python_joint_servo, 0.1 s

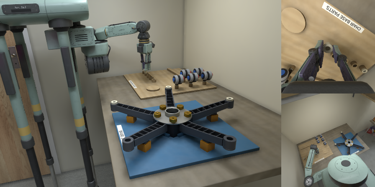R joints -96 104 70 129 -113 -96 115, 528 165 119, 1 1 -100, -48 88 1, 23. Torso joints 594. Base. Camera 181 -1066 419, 23 91 -35, 96 -26 -6
arm.servo_j([-1.683, 1.821, 1.220, 2.252, -1.972, -1.675, 2.010])
arm.gripper.move(0.023)
torso.move(0.594)
base.move(0.000, 0.000, 0.000)

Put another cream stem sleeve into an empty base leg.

arm.servo_j([-1.566, 1.877, 1.195, 2.299, -2.052, -1.635, 1.838])
arm.gripper.move(0.000)
